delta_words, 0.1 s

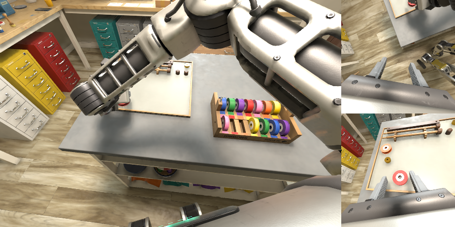R -187 363 371, -8 67 74, 99 0 10, 60. L -389 211 132, 7 94 34, 76 17 -63, 61. Base. Head -14 52. Camera 428, 0 79 62, 100 0 0

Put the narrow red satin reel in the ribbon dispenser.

R down 8 away 5 tipaway 0 L right 0 B500500500
